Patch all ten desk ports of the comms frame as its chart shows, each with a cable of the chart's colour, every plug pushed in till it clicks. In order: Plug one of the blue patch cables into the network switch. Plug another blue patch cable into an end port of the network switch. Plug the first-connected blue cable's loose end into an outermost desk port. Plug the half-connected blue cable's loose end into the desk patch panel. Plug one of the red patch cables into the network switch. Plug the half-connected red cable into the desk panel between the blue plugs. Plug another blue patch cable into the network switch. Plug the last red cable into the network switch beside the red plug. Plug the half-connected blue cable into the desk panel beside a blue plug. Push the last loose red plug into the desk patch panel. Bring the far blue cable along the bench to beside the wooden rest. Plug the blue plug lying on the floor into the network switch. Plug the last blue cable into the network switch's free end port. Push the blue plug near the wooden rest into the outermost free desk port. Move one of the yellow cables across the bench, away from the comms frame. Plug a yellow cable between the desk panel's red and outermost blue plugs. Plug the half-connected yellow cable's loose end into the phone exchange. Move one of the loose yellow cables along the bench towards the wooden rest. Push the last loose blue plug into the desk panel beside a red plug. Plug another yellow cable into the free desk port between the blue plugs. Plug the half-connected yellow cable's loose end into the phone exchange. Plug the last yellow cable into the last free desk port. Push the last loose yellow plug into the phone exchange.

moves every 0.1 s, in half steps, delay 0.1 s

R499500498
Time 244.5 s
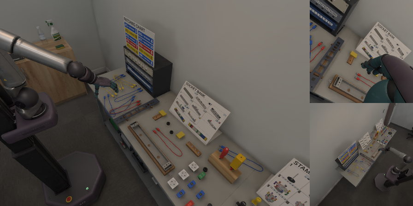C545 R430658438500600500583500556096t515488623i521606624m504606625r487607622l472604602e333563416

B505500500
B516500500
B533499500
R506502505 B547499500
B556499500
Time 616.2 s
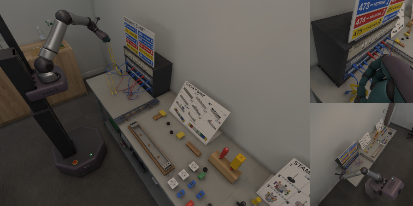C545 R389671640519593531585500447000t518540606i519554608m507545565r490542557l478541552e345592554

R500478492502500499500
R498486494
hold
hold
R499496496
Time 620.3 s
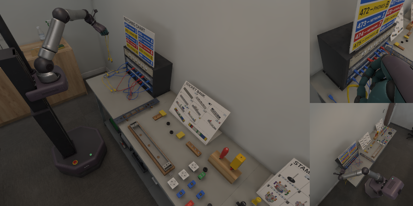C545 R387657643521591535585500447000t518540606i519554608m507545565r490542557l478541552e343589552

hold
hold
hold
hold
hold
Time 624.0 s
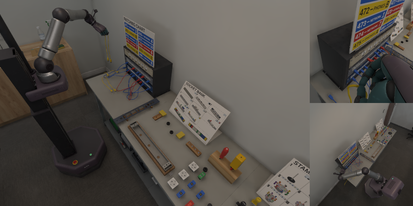C545 R387657643521591535585500447000t518540606i519554608m507545565r490542557l478541552e343589552

R482498453
R478498440500502500500
R474498424498502501500
R468498413
R465498402497502503500
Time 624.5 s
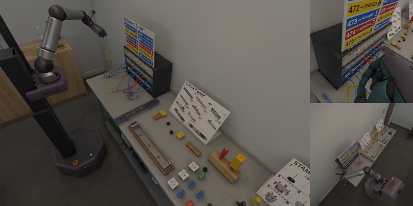C545 R384657634521591534585500447000t518540606i519554608m507545565r490542557l478541552e342583545

R465498394
R471500386496504501500
R478502383
R490504382496504501500
R503504382
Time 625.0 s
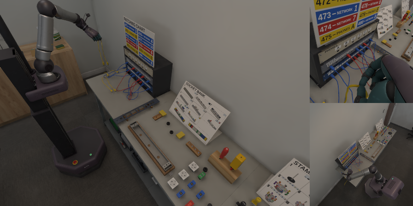C545 R377657612521592533584500446000t518540606i519554608m507545565r490542557l478541552e336572529

R518506382497504503500
R528508383
R540508388
R550510392499502502500
R557510396
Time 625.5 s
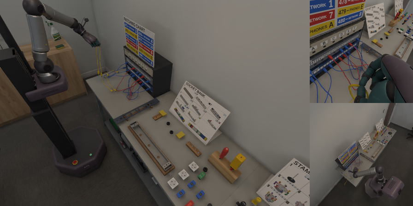C545 R381659587521593531583500444000t518540606i519554608m507545565r490542557l478541552e328565512

R561512397496502501500
R562512399
R563512400498502501500
R563512400
R564514400498504501500
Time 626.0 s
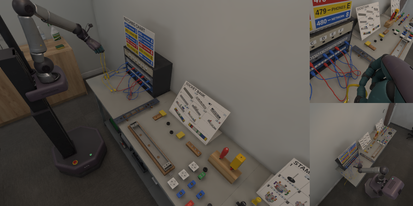C545 R394662566520593529582500443000t518540606i519554608m507545565r490542557l478541552e322564503

R564516400
R565520402498502501500
R566522404498502501500
R566524406498502501500
R567528408498504501500
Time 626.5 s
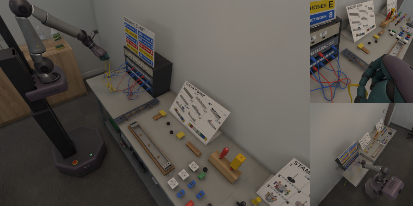C545 R408666545520594528581500442000t518540606i519554608m507545565r490542557l478541552e321563500

R565530410498504501500
R561530416
R559530422498502501500
R554530428498502501500
R550530435498502501500
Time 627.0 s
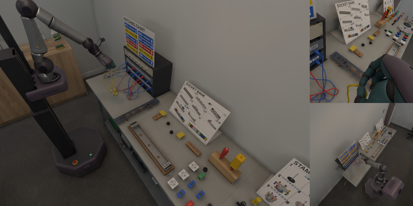C545 R422673526519594527580500440000t518540606i519554608m507545565r490542557l478541552e329564502

R541534442498502501500e550512515
R536538452498502501500
R527542463
R519546474
R508554483
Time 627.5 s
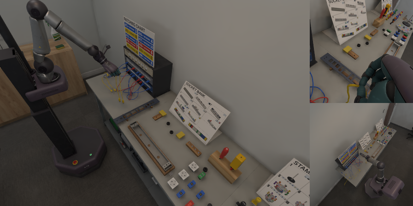C545 R432681514519595525579500439000t518540606i519554608m507545565r490542557l478541552e340567504

R500562492
R487572504
R477576515498502501500
R464574527
R456568536
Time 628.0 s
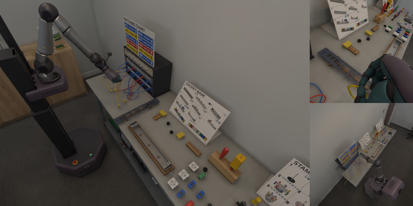C545 R431695513518595524579500439000t518540606i519554608m507545565r490542557l478541552e351572509

R449562540
R446558545500500500500
R445558545
R445558545
R446558543
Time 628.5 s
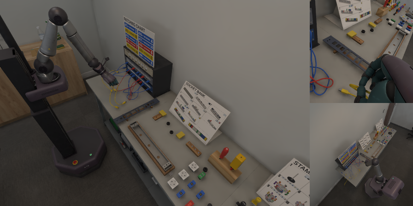C545 R421709522518595524579500439000t518540606i519554608m507545565r490542557l478541552e361578513

R446558543498500501500
R446560543
R446560543
R447560540501500502500
R447560540
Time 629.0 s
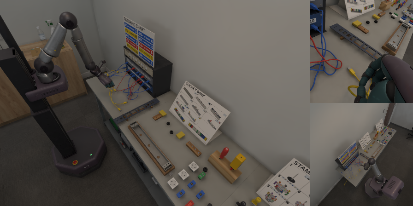C545 R410722532518596523579500439000t518540606i519554608m507545565r490542557l478541552e369587522

R447560540
R447562540
R445562541498500501500
R447562540
R447562540
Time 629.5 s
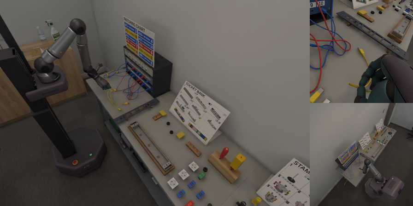C545 R399735541517596523579500439000t518540606i519554608m507545565r490542557l478541552e375600534

R451562537
R452562537499500502500
R456560534
R461556530
R466550525e501560533
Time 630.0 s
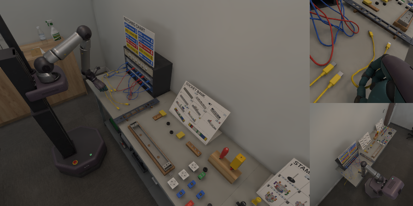C545 R388749550516596521579500439000t518540606i519554608m507545565r490542557l478541552e377615547

R475542520
R480536516
R486530510
R491522505
R494514502
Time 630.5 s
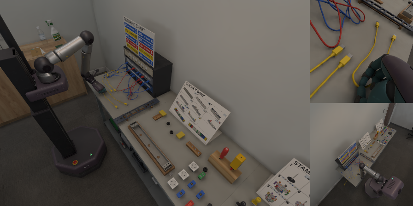C545 R383758555516596521579500439000t518540606i519554608m507545565r490542557l478541552e377626553

hold
R499500498
R499498498498500501500
hold
hold
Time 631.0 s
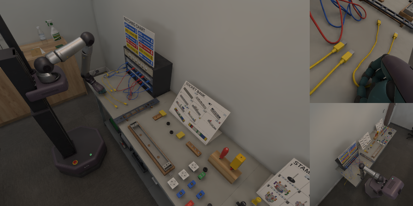C545 R382760555516596521579500439000t518540606i519554608m507545565r490542557l478541552e377628554

hold
Rt500504498
Rt500500499i500500499m500499502r500500502l501500501
Rt500492501i499508500m500500506l500500503
Rt499487502i498513500r500500505l500499504
Rt499488500m499500504r500499503
Rm499499505r500499502l500499502
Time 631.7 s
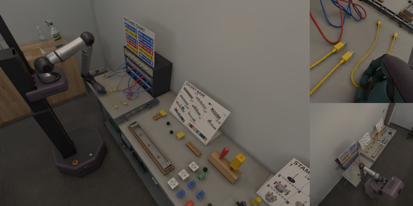C545 R382760555516597520579500439005t518533607i518561608m507544570r490542560l478541555e376628554

Rr500500502l500500502
Rm500500502r500500502
Rr500500502l500500502
Rr500500502
R499494496
R495472491r500499501l501499501
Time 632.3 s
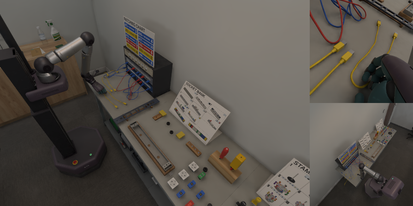C545 R382760555516597520579500439014t517527606i517567608m506543574r490541565l478540559e376628554

R491442484r500499501
R486408479
R481388478
R481384499
R480388523
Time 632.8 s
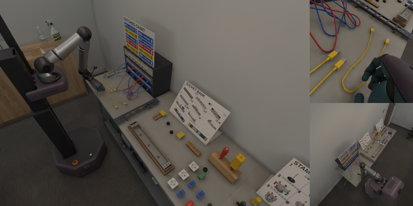C545 R380747552516597520579500439014t517527606i517567608m506543574r490540566l479539560e374615550

R481392543
R481398547
R487428533
R492464517
hold
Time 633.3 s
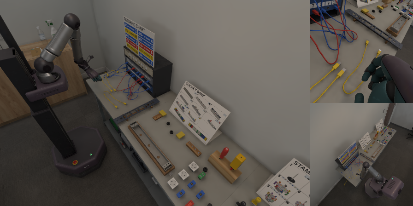C545 R376724560516597520579500439014t517527606i517567608m506543574r490540566l479539560e363593542

hold
hold
hold
Rt501497504i499504505
Rt501487514i498516515
Rt500474518i498529516
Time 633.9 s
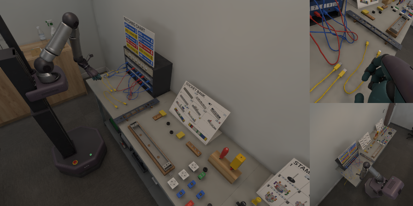C545 R376723560516597520579500439015t517526607i517569610m506543574r490540566l479539560e362592541

Rt499471512i500531507
Rt499476503i501519500
Rt498488499
Rt498494499
hold
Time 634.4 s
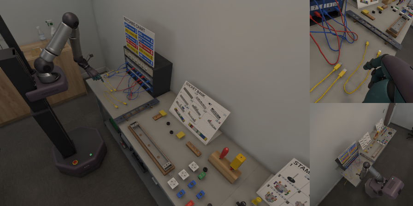C545 R376724560516597520579500439069t516490624i515606624m506544574r490540566l479539560e362592541

hold
Rt500499500 B499506500
B499516500
B498528500
B497539500
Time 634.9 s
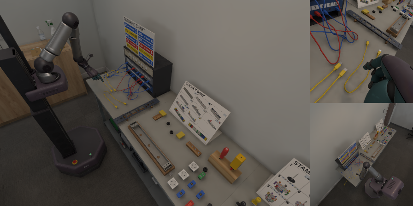C545 R375723562516597521579500438072t515488623i516605624m506544574r490540566l479539560e361592543

B496549500
B496558501
B496563501
B495567501
B495568500
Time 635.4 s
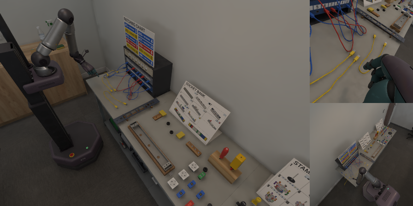C545 R358723582516597520579500439072t515488623i516605624m506544574r490540566l479539560e345592563

B495567500
B496564500
B496559500
B496552500
B497544501
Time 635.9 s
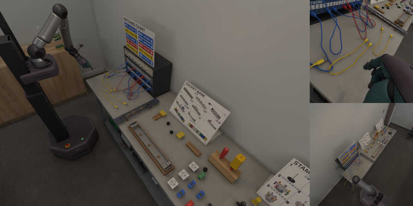C545 R338724609516597520579500439072t515488623i516605624m506544574r490540566l479539560e324592590

B498533501
B499522500
hold
hold
hold
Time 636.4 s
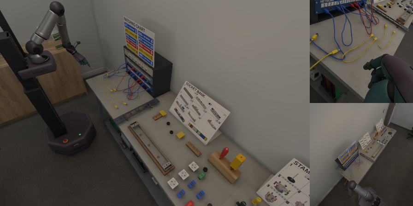C545 R328724621516597520579500439072t515488623i516605624m506544574r490540566l479539560e315592602

R499502498 B500501500
R496514501e499518502
R496534501e501534502
R499552498e501552504
R501562496e504562507
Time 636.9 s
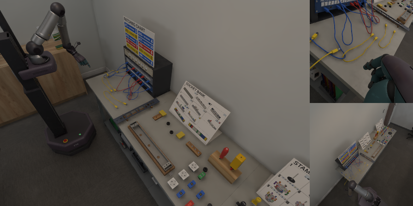C545 R328726621516597520579500439072t515488623i516605624m506544574r490540566l479539560e315595603

R501560496e504560505
R499556498e503558503
R499544498e499548496
R499530498e495532489
hold
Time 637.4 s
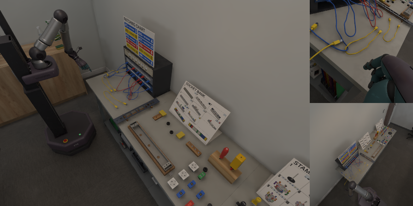C545 R328739621516597520579500439072t515488623i516605624m506544574r490540566l479539560e316607603

hold
hold
hold
hold
R499498498500502500500t500501500i500499500
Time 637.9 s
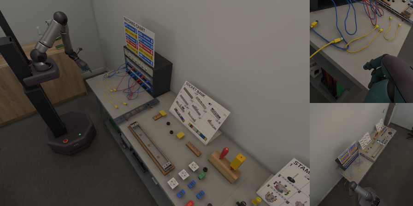C545 R328740621516597520579500439072t515488623i516605624m506544574r490540566l479539560e315609602

R505494503501508498500t500511501i500489501
R512488507505516496500t500514501i500487501
R521480515508526493500t500514501i500485501
R526474517510534491500t500513500i500486500
R529472521509538489500t500513500i500487500
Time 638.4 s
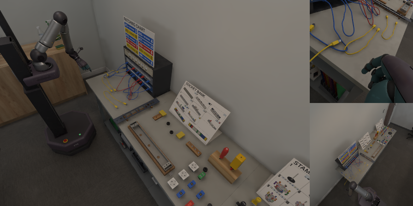C545 R330739623519596521574500433050t515502624i516591625m506544574r490540566l479539560e315609602

R530472523509540489500t500513500i500488500
R532472524509542487500t500511500i500488500
R534472523509542487500t500509500i500489500
R534476523509542487500t500509500i500495500
R536480523507542488500t500499500
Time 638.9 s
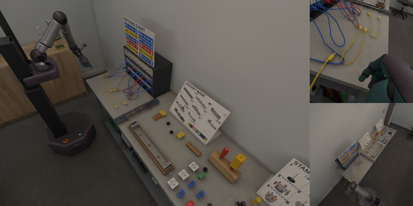C545 R337733628534592519551500414022t515520625i516570625m506544574r490540566l479539560e314609602

R539484520505542488500t500504499i500493499m500500499r500500498l500500498
R543486519505542488500t500501500i500498500m500500501r499500500l500500499
R545492518503542489500t500507499i500495499m500500499r500500499l500500499
R547496518503542489500t500501500i500501500m500500501r500500501l500500501
R549502517501542489500t500501500i499502500
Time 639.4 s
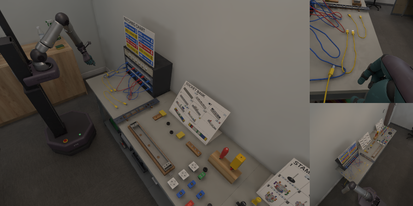C545 R347729633547588510521500402014t515526624i516565625m506543574r490540565l479539559e316613605

R552506514501542489500
R556514513499544490500
R560518512500544492500
R562522511500544492500
R563524509500542492500
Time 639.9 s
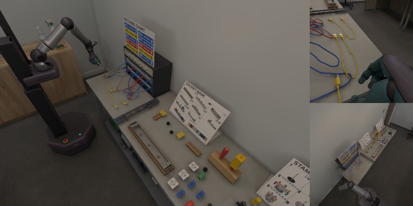C545 R358731636554584494489500401014t515527624i515567625m506543574r490540566l478539559e321623611

R560524507500542492500
R560524507498540494500
R556520507498536494500
R550520506498532494500
R541516505498528494500
